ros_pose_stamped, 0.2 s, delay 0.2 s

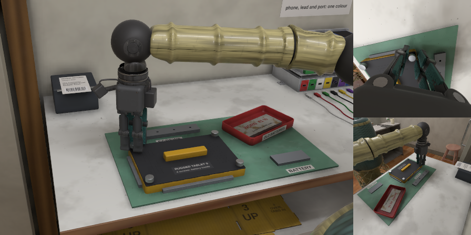R 701 111 49, 0 0 -100, 88 -47 0, 24. Camera -31 285 513, 82 -31 -47, -33 -94 5
pose: {position: {x: 0.7010, y: 0.1109, z: 0.0487}, orientation: {x: -0.858, y: -0.514, z: 0.002, w: 0.001}}
gripper: {position: 0.0242}

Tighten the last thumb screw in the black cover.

pose: {position: {x: 0.7002, y: 0.1113, z: 0.0490}, orientation: {x: -0.585, y: -0.811, z: 0.002, w: 0.002}}
